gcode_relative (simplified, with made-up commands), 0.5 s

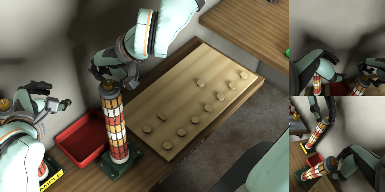R 455 64 324, -1 1 -100, 97 25 0, 9, tips 14 24 91, 15 52 92, 5 38 53. L 469 181 380, 8 -81 -57, -100 -9 -1, 40, tips 13 -13 104, 18 -65 105, 4 -66 105. Base. Camera 32 378 949, 44 -43 -79, -71 -70 -2

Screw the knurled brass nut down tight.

T1 G91 G1 X-0.3 Y-0.7 Z-0.1 A0.1 B0.2 C-21.0 S0.0
T2 G91 G1 X0.1 Y0.3 Z-0.1 A0.0 B0.0 C0.0 S40.2
